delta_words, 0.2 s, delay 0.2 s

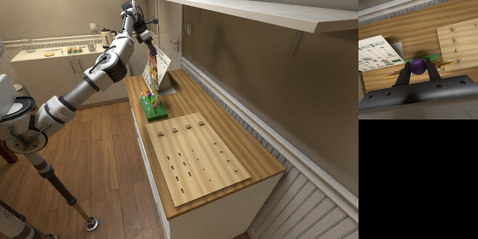R -142 297 987, 39 91 15, 37 -1 -93, 38. Base. Camera 1498, 0 62 78, 100 -1 0

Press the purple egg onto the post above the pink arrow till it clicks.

R left 2 up 4 near 1 tipaway 0 open 14 B500500500
